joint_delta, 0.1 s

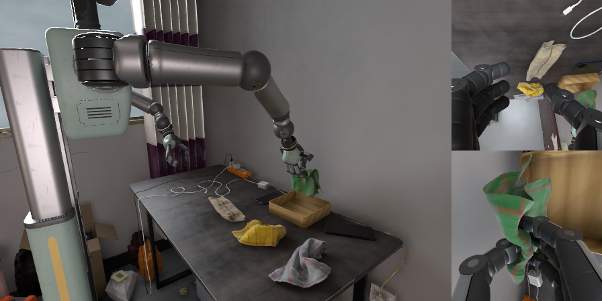R joints 89 16 -121 61 -38 -6 -50, 769 -123 907, 49 10 -87, -85 -16 -50, 1, tips 0 -11 145, 23 -2 145, 0 7 149, -23 -2 145. L joints 90 91 -121 120 -37 14 -62, 378 304 923, 18 -60 -78, 98 11 14, 40, tips 0 30 145, 23 -28 147, 0 -28 147, -23 -28 147. Torso joints 812. Base. Camera 52 -872 1255, 43 87 -23, 89 -45 -4

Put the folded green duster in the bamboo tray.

R477467495423517525478499t500509496i500500500m500491496r500499500 L500500500500500500500501t500500500i500500500m500500500r500500500 B500500500
